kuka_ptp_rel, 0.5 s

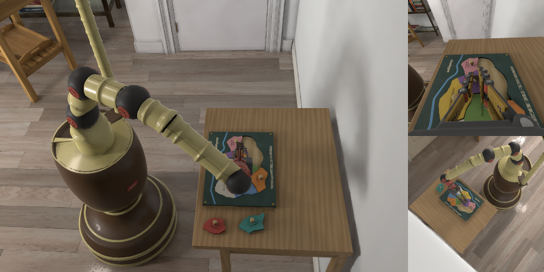R joints -7 26 49 44 47 94 49, 598 277 50, -49 67 -56, 80 60 1, 13. Torso joints 43. Camera 1145 -432 1239, -46 45 -77, 76 65 -8

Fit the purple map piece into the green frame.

PTP_REL {A1 0.13, A2 -0.37, A3 0.23, A4 0.31, A5 0.30, A6 -0.28, A7 -0.04}
GRIP(27.9)
